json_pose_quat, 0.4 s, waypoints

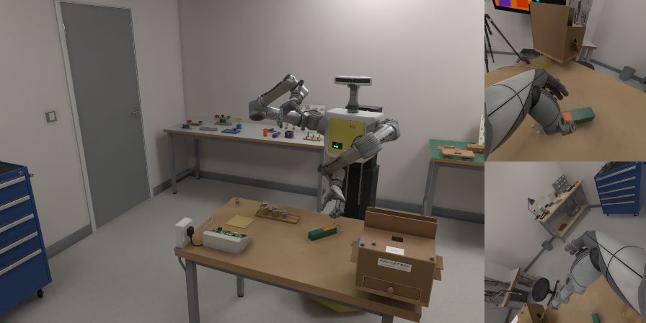R 627 -54 608, 51 73 -46, 72 -65 -23, 104, tips 9 -10 133, 25 112 135, 7 113 135, -11 113 131. L 521 103 124, 61 -25 -75, -37 -93 2, 59, tips 12 -13 134, 25 -89 135, 7 -89 135, -11 -90 131. Base. Camera 2079 851 962, -72 -61 -32, -64 77 -1
{"right": {"position": [0.627, -0.054, 0.608], "rotation": [0.299, -0.803, -0.290, -0.427], "gripper": 0.104, "thumb": [0.009, -0.010, 0.133], "index": [0.025, 0.112, 0.135], "middle": [0.007, 0.113, 0.135], "ring": [-0.011, 0.113, 0.131]}, "left": {"position": [0.521, 0.103, 0.124], "rotation": [0.074, 0.920, -0.172, 0.345], "gripper": 0.059, "thumb": [0.012, -0.013, 0.134], "index": [0.025, -0.089, 0.135], "middle": [0.007, -0.089, 0.135], "ring": [-0.011, -0.090, 0.131]}, "base": [0.000, 0.000, 0.000]}

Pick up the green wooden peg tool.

{"right": {"position": [0.626, -0.054, 0.608], "rotation": [0.299, -0.802, -0.290, -0.427]}, "left": {"position": [0.513, 0.125, 0.100], "rotation": [0.069, 0.916, -0.180, 0.353], "gripper": 0.060, "thumb": [0.013, -0.013, 0.134], "middle": [0.007, -0.088, 0.135], "ring": [-0.011, -0.089, 0.131]}}
